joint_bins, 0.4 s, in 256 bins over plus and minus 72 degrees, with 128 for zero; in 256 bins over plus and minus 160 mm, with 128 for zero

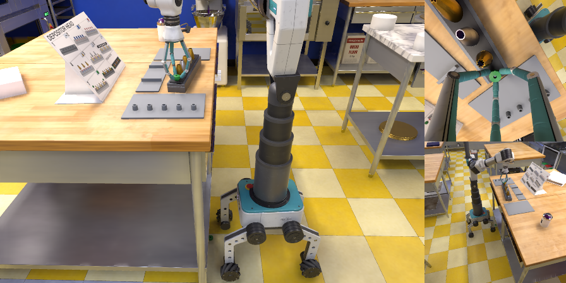R joints -52 141 47 117 -72 62 136, 415 -128 968, 0 0 -100, -29 96 0, 27, tips 0 -20 199, 17 7 200, -17 12 199. Torso joints 360. Base. Camera 306 1060 1438, -2 -83 -56, -100 4 -2

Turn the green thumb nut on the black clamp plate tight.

123 125 135 128 124 134 53 55 128 125 128 133 131 128 125 129 128 128 128 128 128
